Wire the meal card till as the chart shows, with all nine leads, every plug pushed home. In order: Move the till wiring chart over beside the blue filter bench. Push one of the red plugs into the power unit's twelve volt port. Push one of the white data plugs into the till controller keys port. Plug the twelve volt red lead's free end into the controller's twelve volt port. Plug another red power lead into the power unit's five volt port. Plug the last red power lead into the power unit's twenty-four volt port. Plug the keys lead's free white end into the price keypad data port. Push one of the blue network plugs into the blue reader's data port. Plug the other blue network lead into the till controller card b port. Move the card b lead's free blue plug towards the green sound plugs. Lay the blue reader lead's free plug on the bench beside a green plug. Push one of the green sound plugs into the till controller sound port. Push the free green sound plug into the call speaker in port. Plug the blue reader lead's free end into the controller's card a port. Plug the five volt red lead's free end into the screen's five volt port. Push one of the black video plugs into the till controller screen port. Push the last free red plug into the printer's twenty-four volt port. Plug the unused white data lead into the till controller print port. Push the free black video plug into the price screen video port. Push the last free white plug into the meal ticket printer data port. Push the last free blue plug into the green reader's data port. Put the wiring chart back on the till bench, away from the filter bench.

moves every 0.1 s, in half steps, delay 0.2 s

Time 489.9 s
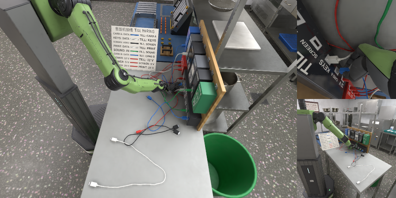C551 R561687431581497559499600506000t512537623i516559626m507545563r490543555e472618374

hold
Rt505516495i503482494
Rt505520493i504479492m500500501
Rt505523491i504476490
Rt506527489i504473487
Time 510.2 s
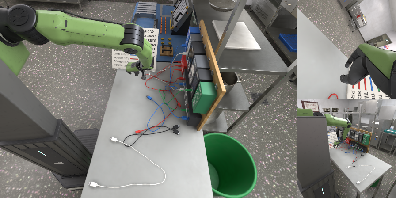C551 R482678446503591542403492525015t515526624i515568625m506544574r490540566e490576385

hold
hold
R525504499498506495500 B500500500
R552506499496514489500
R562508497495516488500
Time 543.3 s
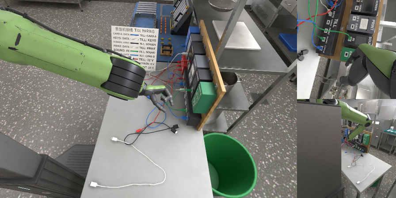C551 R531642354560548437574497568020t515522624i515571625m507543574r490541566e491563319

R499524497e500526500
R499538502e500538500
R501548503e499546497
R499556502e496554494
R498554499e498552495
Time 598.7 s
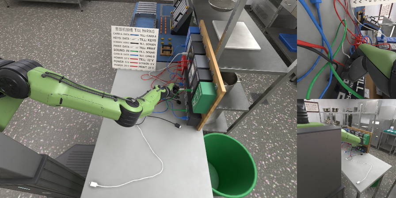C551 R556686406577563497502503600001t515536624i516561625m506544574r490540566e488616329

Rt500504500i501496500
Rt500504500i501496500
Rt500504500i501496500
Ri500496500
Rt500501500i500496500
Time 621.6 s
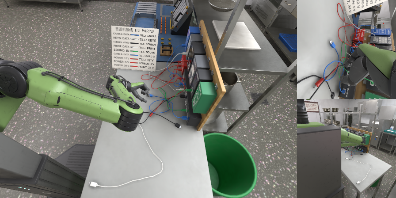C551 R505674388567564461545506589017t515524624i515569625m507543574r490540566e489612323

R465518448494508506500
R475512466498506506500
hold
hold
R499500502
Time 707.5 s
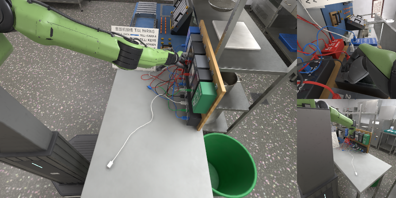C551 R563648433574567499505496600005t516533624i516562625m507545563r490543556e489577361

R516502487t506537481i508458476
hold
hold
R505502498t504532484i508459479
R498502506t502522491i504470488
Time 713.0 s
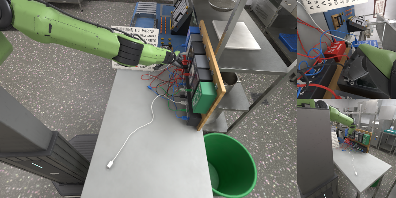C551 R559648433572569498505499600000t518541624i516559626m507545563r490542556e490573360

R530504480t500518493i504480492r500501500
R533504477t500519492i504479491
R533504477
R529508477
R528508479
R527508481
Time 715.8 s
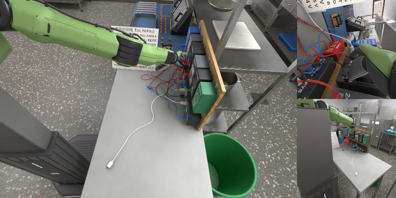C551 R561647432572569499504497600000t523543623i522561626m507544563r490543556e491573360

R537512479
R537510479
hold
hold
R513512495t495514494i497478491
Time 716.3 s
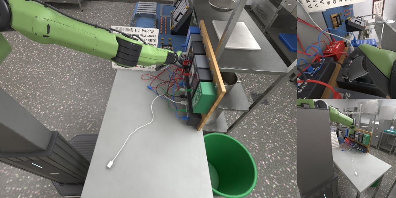C551 R561647432572569499504497600000t523543623i522561626m507544563r490543556e490573360

R492514510t493504498i495487496m499499504r500498504
R492512510t494493501i495498499m499499509r500497507
R497506503t497490501i498503500m499500508r500499506
R497502501t498490501i499505500r500499506
R498500504t498490501i499505500m500500502
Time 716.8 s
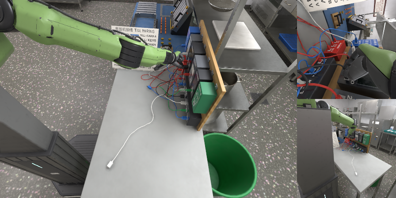C551 R560648433573568497506498600000t517540624i516559625m506543567r490541560e490574360

Rt499497500i499503500m500500502
Ri499500500r500500501
Rt500502500i500499500m500500502
R496496498m500500501
R493488497497500501500
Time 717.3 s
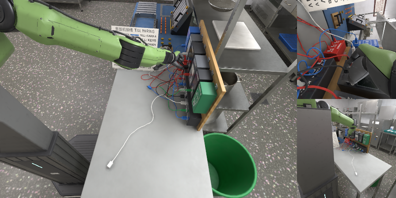C551 R560648434573568496506499600009t515530624i515563625m506544573r490540566e490574360

R488480497497502503500
R481474499495506502500
R464474502492510494500
R443472502489516485500
R431474495491520479500t500495500i499505500e508430553
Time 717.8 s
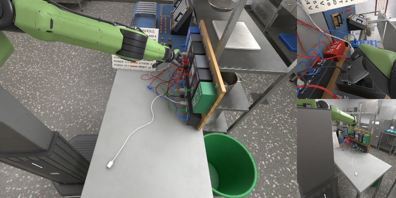C551 R557645433572569493508501600007t515531625i515563625m506544574r490540566e493565362

R435482479496522479500t500493500i499507500e502460536
R447492465501522483500i500506500
R464498450503524488500
R474504444506528492500
R476510442506528496500
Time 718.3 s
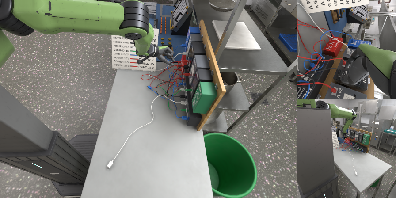C551 R541639430580556477526503596016t515525625i515568625m506544574r490540566e495553370

R477516445505528498500
R476518449504528500500
R472522452504526502500
R471524451503526503500
R469528450501526503500
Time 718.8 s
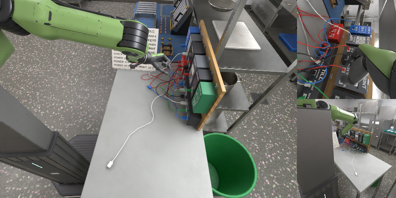C551 R534642414573554459550497586017t515524625i515569625m506544574r490540566e493563360

R463530448500528504500
R458530444498528504500
R457526432497528501500
R461520423496530498500
R465516414495528496500
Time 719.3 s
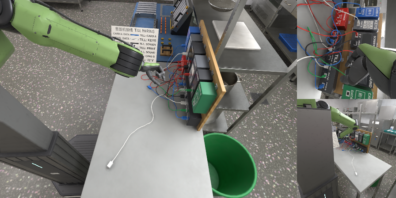C551 R523650397557557441572499569017t515524625i515569625m506544574r490540566e487578349

R468518411495524496500
R465526412496522498500
R461536412498524504500
R460540414498522504500
R463538413497522503500
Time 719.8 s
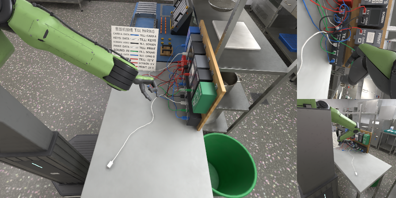C551 R513657373543554427587499550017t515524625i515569625m506544574r490540566e483583339

R462536410497522503500
R459536411497522503500
R459534411494522504500
R456532412495522502500
R454532414497522503500
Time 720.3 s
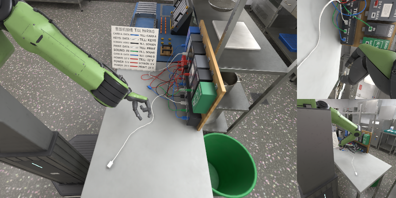C551 R501667348525553419595503531017t515524625i515569625m506544574r490540566e474588326

R451532415497522503500
R449530416497522503500
R449528416496522500500
R450528418496522500500
R453524422495520502500
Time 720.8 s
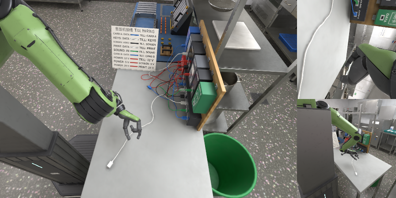C551 R488675324506550414599506510017t515524625i515569625m506544574r490540566e463592315

R457518432495516502500
R465514449496514500500
R481508473
hold
hold
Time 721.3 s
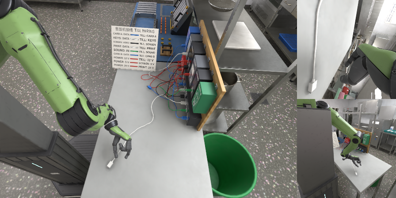C551 R476680306492546412600506494017t515524625i515569625m506544574r490540566e455594309

R499500502
hold
B500500499
B503500489
B507500473
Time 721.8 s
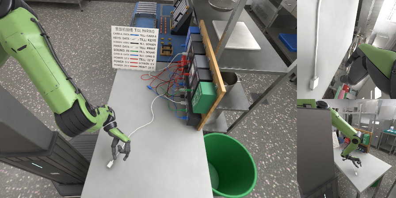C551 R476680306492546412600506494017t515524625i515569625m506544574r490540566e455594309

R498500499 B512500456
B515499443
R498500499 B517499436
B518499436
B516499441
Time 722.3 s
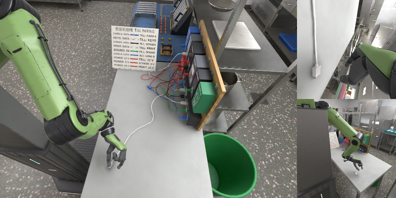C551 R468680294477546414597506477017t515524625i515569625m506544574r490540566e448594301

B513499450
B510500464
B505500482
R502500502
hold
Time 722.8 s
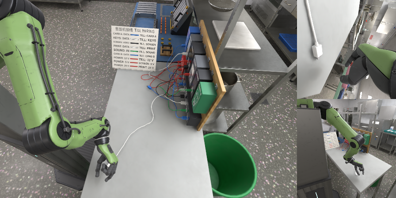C551 R459680285463546419592506461017t515524625i515569625m506544574r490540566e440594295

hold
hold
hold
R512502533502502494500
R522508563507504488500
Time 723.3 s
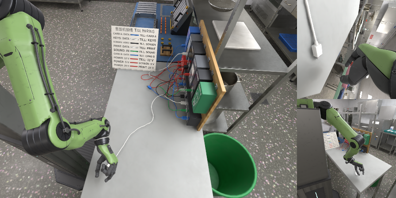C551 R459680285463546419592506462017t515524625i515569625m506544574r490540566e441594295

R525516578511506485500
R521522575511510485500
R514528561511512487500
R507530545511510489500
R503518524506506492500
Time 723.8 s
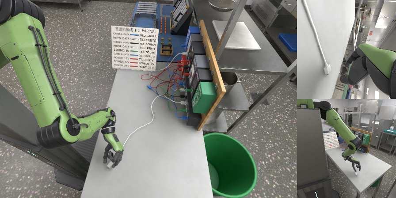C551 R465685304464557426589498455017t515524625i515569625m506544574r490540566e443603303

R500506508
hold
R498500500500500500500
R498502498
R496510492500502500500
R493520488502502502500
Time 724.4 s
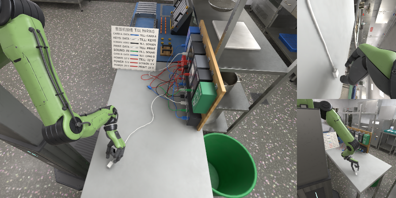C551 R465688307464561429588497452017t515524625i515569625m506544574r490540566e442605306

R493524488504502502500
R495524490
R496520494502502500500
R498516498502502500500t500506500i499496500
R498512500
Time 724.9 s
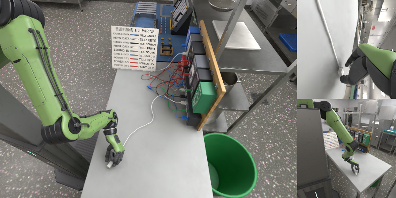C551 R463694304461562431587499450017t515524625i515569625m506544574r490540566e440607307

R498508498502500500500t501506500i500495500
Rt500505500i500495500
R500502500t500505500i500495500
Rt501505500i501495500
Rt501506500i501494500
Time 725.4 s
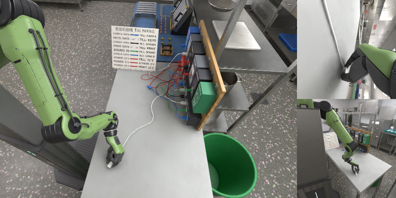C551 R463696304461562432587500450007t514531625i515563626m506544574r490540566e440607307

Rt501504499i501495499
Rt502510496i502489496m500500498r500500498
R500500500t502516494i503483494m500500497r500500497
R498496500t503524490i505475489m500500497
R498488502498500500500t502522491i504477490m500500497r500500497
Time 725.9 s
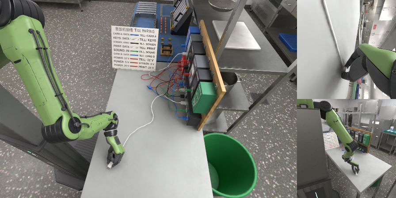C551 R463696304461562432587500450003t515534624i515561626m506544573r490540564e440607307

R498476502496498500500t502515495i503485495m500500497r500500497
R500468500496496498500t501511496i502489496m500500497
R500462500496496498500m500500497r500500497
R498462500494498498500m500500497
R498476500m500500497r500501497
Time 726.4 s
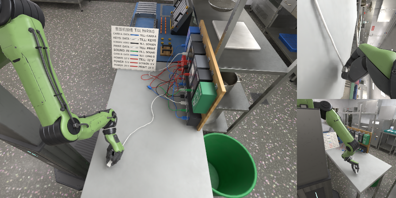C551 R463689304463561430588497452003t515534624i516561625m506544568r490540560e441604304

hold
R500500502500500500500m500500497r500501498
hold
hold
R500500500m500501499r500502499
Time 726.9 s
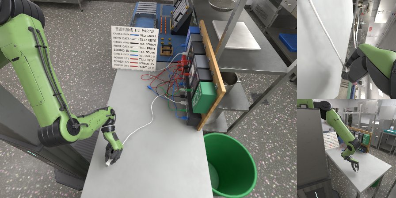C551 R463686304464560429588496452004t515534624i516561625m506544564r490541557e442603303

R500494500
R500482500e500482500
R500468500e500468502
R500464500e500462502
R500472500e500472500
R500486500
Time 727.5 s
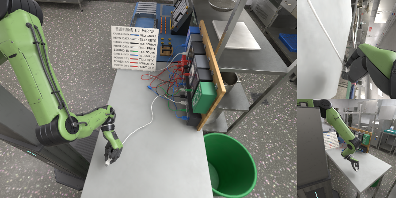C551 R463681304464560428588496452004t515534624i516561625m506545563r490543556e442597303

hold
hold
R511480521502490506500
R524462541503478512500
R529456550503474514500
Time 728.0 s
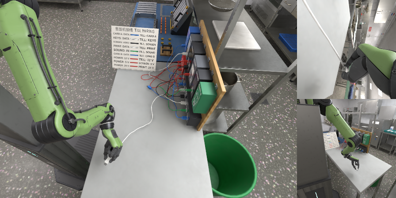C551 R463679304464560428588496452004t515534624i516561625m506545563r490543556e442595303

R527458548503474514500
R527460548503474512500
R527460548503474512500
R525460548503472512500
R525462548503472510500
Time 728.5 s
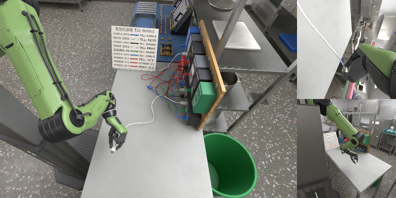C551 R471668316475559423596508474004t515534624i516561625m506545563r490543556e450590303

R525464548501474510500
R525466548502472508500
R527468548502472508500
R527470548502472508500
R527472548502472506500
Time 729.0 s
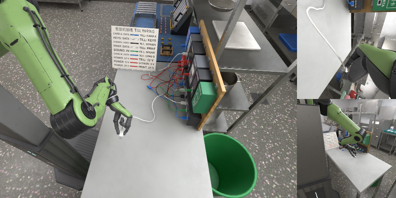C551 R479657331492559420598518503004t515534624i516561625m506545563r490543556e461585305

R527472548502472506500
R527474550502472506500
R527476550502470504500
R529476550502470504500
R529480550502470504500
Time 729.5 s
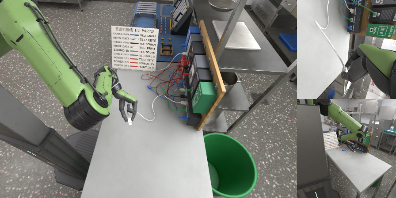C551 R488649344510560421592524530004t515534624i516561625m506545563r490543556e469580310

R531480552502470502500
R531482552502472502500
R533484554500472502500
R535484554500470500500
R535484554502470500500
